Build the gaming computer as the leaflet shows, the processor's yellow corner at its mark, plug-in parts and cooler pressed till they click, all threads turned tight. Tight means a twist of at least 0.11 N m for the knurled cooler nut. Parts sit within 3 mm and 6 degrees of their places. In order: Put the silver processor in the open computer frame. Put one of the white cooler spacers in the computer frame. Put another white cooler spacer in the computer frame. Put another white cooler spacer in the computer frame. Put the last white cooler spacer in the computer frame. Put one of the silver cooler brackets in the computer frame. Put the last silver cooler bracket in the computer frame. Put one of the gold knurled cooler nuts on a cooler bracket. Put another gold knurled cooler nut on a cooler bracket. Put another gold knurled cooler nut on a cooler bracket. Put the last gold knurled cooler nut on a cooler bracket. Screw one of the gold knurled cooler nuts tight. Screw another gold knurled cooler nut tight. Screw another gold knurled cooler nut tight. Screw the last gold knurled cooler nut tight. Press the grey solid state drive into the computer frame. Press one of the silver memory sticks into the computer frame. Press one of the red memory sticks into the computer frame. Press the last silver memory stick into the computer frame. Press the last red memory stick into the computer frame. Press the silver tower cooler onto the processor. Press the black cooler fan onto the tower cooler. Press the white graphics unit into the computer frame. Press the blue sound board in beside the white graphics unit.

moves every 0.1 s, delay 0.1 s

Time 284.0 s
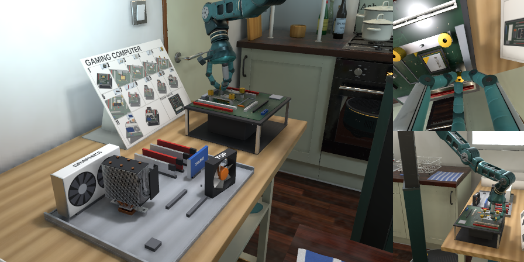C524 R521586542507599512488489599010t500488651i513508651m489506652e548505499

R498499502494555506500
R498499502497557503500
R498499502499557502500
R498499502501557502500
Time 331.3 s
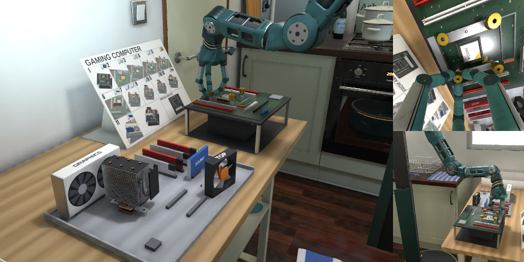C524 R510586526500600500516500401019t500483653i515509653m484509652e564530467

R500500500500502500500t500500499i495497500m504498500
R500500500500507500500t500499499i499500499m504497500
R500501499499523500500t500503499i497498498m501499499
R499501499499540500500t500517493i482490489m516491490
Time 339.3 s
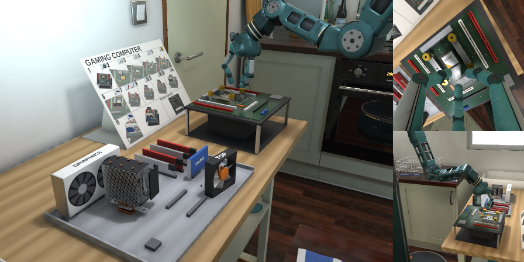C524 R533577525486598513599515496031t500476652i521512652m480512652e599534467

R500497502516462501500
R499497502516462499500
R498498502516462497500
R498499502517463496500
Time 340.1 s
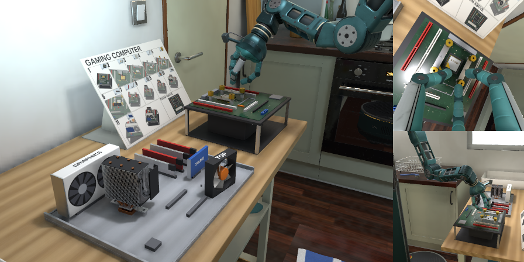C524 R531575527466588532547487587031t500476652i521512652m480512652e598532472

R497501501520465491500
R496501500520466489500
R496501499520466488500
R496501498519466487500
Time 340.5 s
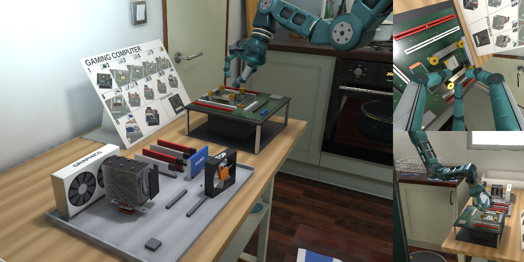C524 R530576528459583537497458591031t500476652i521512652m480512652e594530472

R497501498519466486500
R497501498519467485500
R497501497518467484500
R498500496517467484500
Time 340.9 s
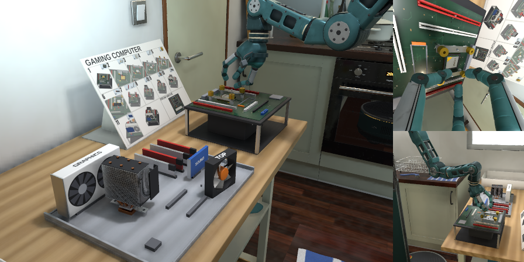C524 R528576527457581539447442562031t500476652i521512652m480512652e590530470

R498500495516467483500
R498500494515466482500
R498499494515466482500
R498499494514466482500
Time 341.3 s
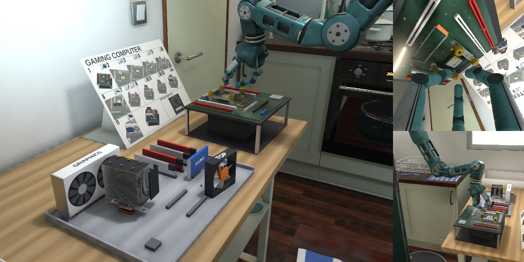C524 R527576525458583537414450514031t500476652i521512652m480512652e588530466

R498499494512466481500
R499498494511466481500
R499498494510465482500
R499498494509464482500
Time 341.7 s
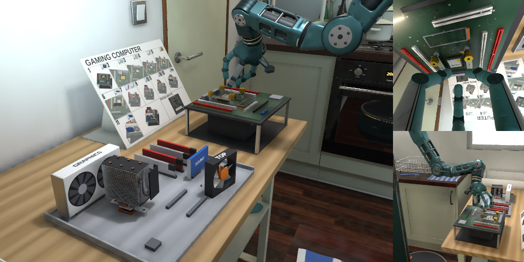C524 R527576523464587532410476463031t500476652i521512652m480512652e587531462

R499498494508463482500
R499499494506463483500
R499500493505463484500
R499500494504463485500
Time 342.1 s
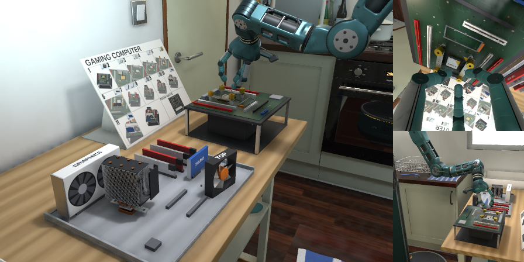C524 R526575520472593525440503420031t500476652i521512652m480512652e588533459

R499500495503462485500
R499501495501462485500
R499503495499462486500
R499504496497462486500
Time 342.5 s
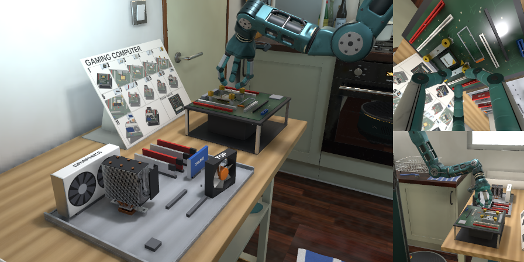C524 R526576517482597515492514401031t500476652i521512652m480512652e591534458

R499504498495463487500
R499506499494470489500
R500507499495478492500
R500505499497488496500
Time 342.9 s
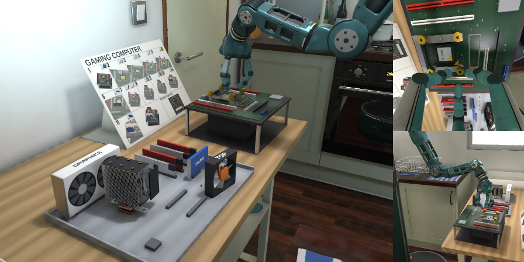C524 R526578516496600503543504410031t500476652i521512652m480512652e589532461

hold
hold
R501499500500500500500
hold
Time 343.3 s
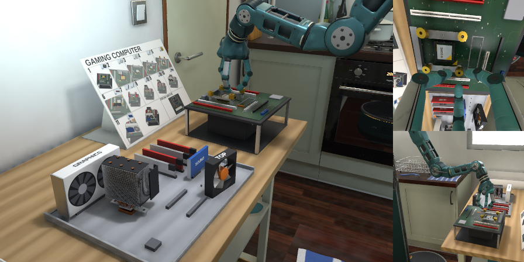C524 R526579516499600500553500415031t500476652i521512652m480512652e589532463

R500500500
R500502500
R500512500
R500521499
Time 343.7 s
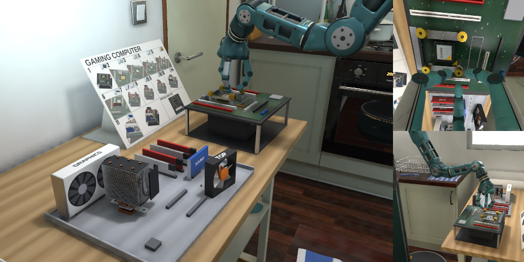C524 R526580516500600500553500415031t500476652i521512652m480512652e589532463

R500517499500501500500
hold
R500500500500500500500
hold
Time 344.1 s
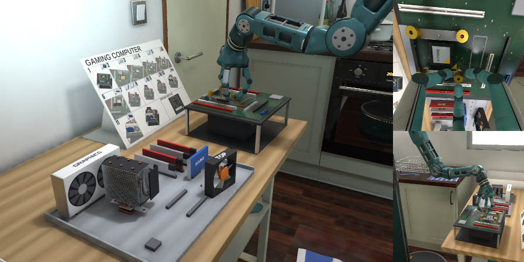C524 R526585515500600500552500415031t500476652i521512652m480512652e589532462

hold
Rt500503500i498499500m501499500
Rt500505500i496498500m503498500
Rt500505500
R500500500500501500500t500505500i496498500m503498500
Rt500505500i496498500m503498500
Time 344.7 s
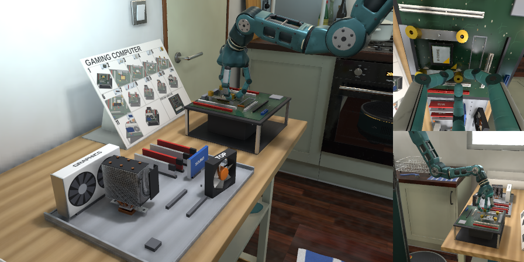C524 R526585515500600500552500415024t500480653i518510652m482511652e589532462

R500500500500501500500t500505500i496498500m503498500
R500500500500502500500t500501500i496498501m503498501
R500500500500506500500t500499499i496498500m504498500
R500500500500523500500i501500500m504498500
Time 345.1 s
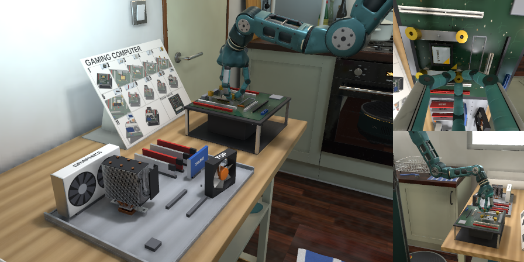C524 R526585516500600500551500414016t500484653i514508653m485509652e589532462

R500500499500540500500m505497500
R499500499500551500500t500504499i494497498m504498498
R499500500500555500500t500510496i486492493m510494493
R499500501500557499500t500516493i481489489m516491489
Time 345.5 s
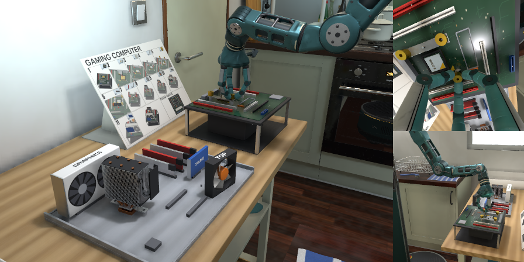C524 R526585515499600499504500400015t500483652i514508653m488507653e583529463

R500500501500557499500t500516492i482489489m517490489
R500499501500557500500
R500499500500557502500
R501499500501556504500m516490490
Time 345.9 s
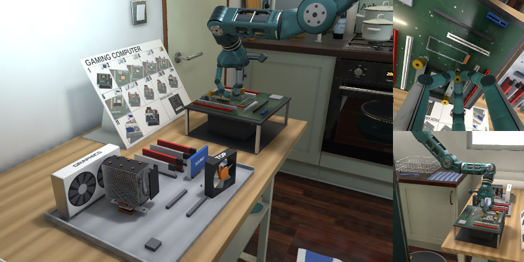C524 R526585515499600500430499429011t500484652i511506652m489506652e570517470

R502499500501556506500i483490489m516490490
R503498500496555509500
R503498500491554511500
R503498500487553510500
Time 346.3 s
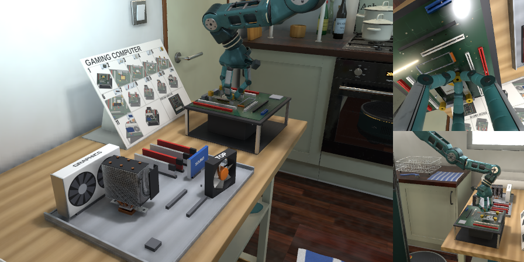C524 R526585516492600503400492501011t500484652i511506652m489507652e566508478

R502498500487553508500m516489489
R501498499491554502500i482489488m516489489
R500498498496555495500i482489488m516489489
R499499497498555491500m516489490
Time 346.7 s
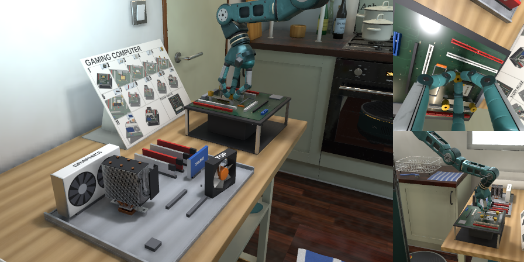C524 R526585516482598499432488572011t500485652i512507653m489506652e571507486

R498499497497556491500i482489488m515489490
R498499498496556493500i482489488m515489490
R499499499495556496500i482489488m516489490
R499499499496556499500i482489488m516489490
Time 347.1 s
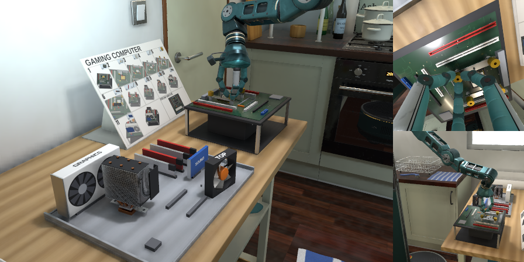C524 R526585516498600503503497600011t500485652i511507652m489506652e573508487

R499499498498557500500i482489488m515489490
R499499498500557501500m515489489
R499499498501557501500i482489488m515489489
R498499498501557501500i482489488m515489490
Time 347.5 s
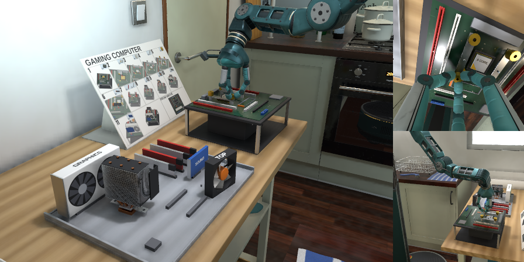C524 R527585516502600499575499566011t500484652i511506652m489506652e584521480

R498499498502557501500i482489488m514489490
R498499499502557501500i482489488m514489490
R498499499502553501500i482489488m514489490
R497499499502534502500i482489488m514489490
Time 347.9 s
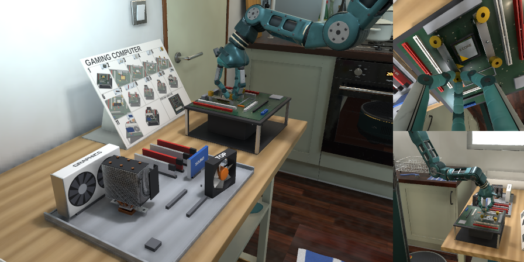C524 R527585516502600498600498491011t500484652i511506652m489506652e591530469

R497498500502513502500i483489488m514489490
Ri482489488m514489490
Ri482489488m514489490
Rt500512494i487491491m510491493
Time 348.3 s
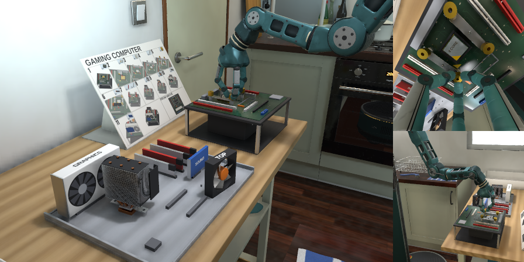C524 R527585515500600499592499462011t500484652i511506652m489506652e592532466

Rt500504498i495497497m504497498
R498499500501499500500t500499500i501500500m499500500
R498499500501495500500t500499500
R498499500501489501500t500498500i501501500m498501500
R499499501501476501500t500498500i501501500m498501500
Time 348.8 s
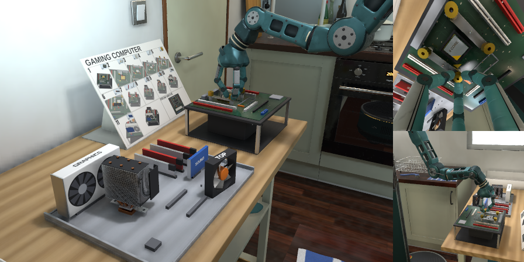C524 R527585515501600499593499464015t500483652i513508653m488507652e592532466

R499500501501462500500t500494500i505503499m494504500
R499500501500452500500i507504499m493504500
R499500501499446500500
R500500501500444500500i503502500
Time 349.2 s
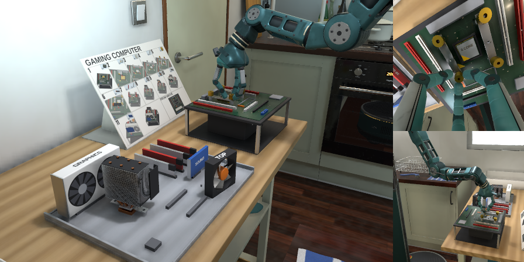C524 R526585515501600500599499512025t500477652i518510652m483510652e590529471

R500500501500443501500
R500499500500444500500
R500498500500444500500
R500499500502443502500m499500500
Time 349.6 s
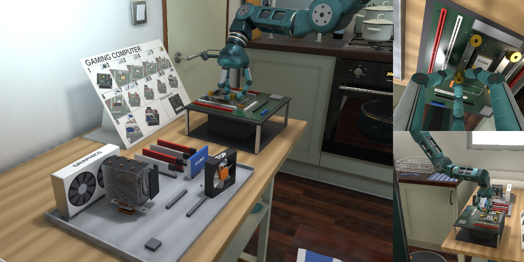C524 R526585516500600501560499580031t500476652i521512652m480511652e582519482

R500499500504444504500
R501499499505444507500
R501499499504445509500
R502499500502445510500
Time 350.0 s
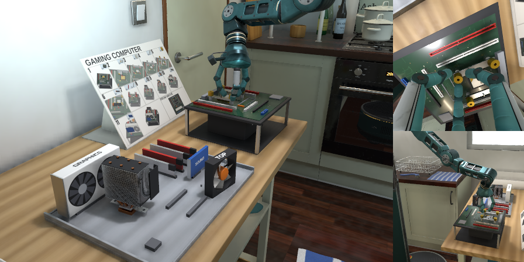C524 R526585516492600504483495598031t500476652i521512652m480512652e573508486

R501499500502444509500
R500499500506445502500
R498500499511446495500
R497500498513447491500
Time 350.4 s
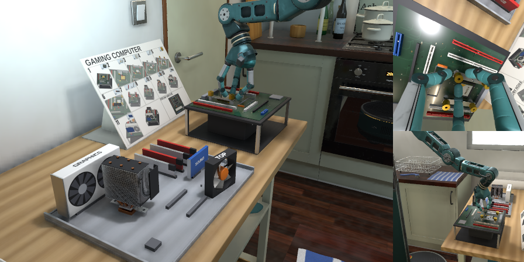C524 R527585516481598497419486556031t500476652i521512652m479512652e571507485

R497501498512447489500
R497501499507446490500
R498501500502444492500
R499501500500444494500
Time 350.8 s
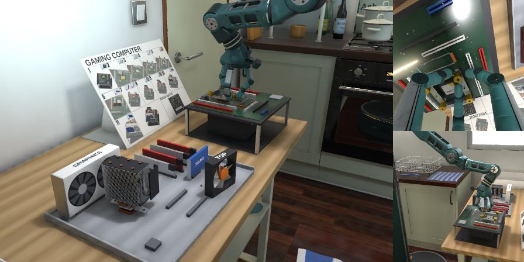C524 R526585515495600502402495481031t500476652i521512652m479512652e565509476

R500501500500444497500
R500500500500444499500
R501500499500443500500
R501500499500443500500
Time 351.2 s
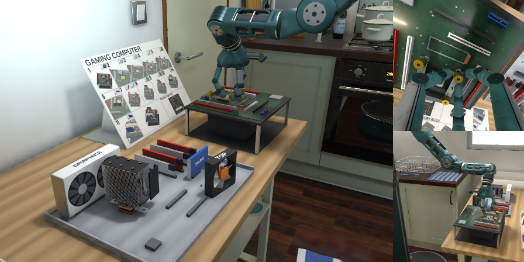C524 R526585516500600499446499416031t500476652i521512652m479512652e573520468

R501500499500444501500
R500500500500444501500
R501500501501447501500
R500500501501466501500
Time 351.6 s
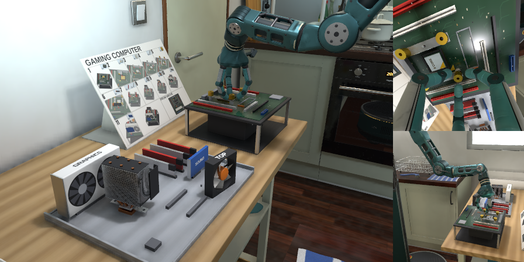C524 R526585515500600499525499403031t500476652i521512652m479512652e585530463

hold
hold
hold
R500500500500500500500
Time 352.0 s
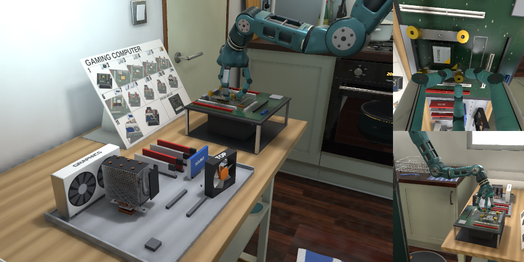C524 R526585516500600500552500415031t500476652i521512652m479512652e589532462

R501500500t500502500i499499500m502499500
Rt500505500i497498500m504498500
hold
Rt500505500i497498500m504498500
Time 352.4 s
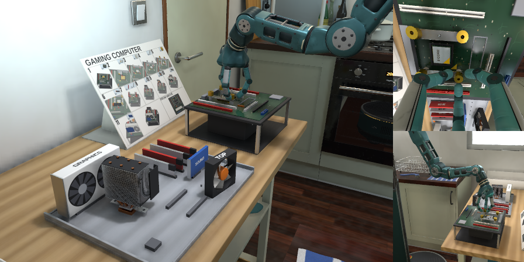C524 R526585516500600500552500415026t500480652i519511652m482511652e589532462

Rt500505500i497498500m504498500
R500500500500501500500i497498500m504498500
Rt500505500i497498500m504498500
R500500500500502500500t500499500i497498500m504498500
